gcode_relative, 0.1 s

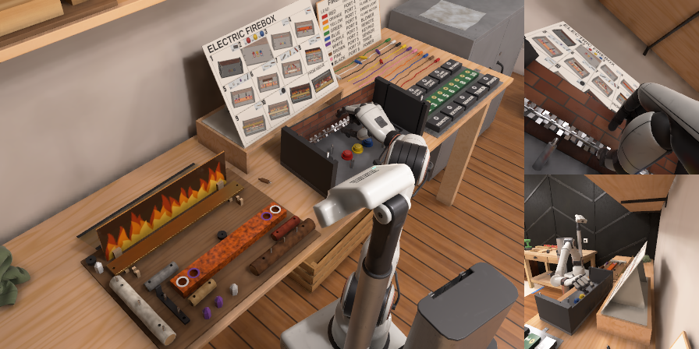R 665 -419 97, 83 13 -54, 54 5 84, 20, tips 21 37 176, 21 97 178, 9 61 102, -14 58 93, -30 55 84. Base. Camera -401 616 1199, 61 -40 -68, -54 -84 0

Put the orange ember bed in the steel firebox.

G91 G1 X-0.1 Y-0.4 Z10.0 A0.0 B0.0 C0.0 S19.5
M100 (middle) -0.5 0.3 1.6
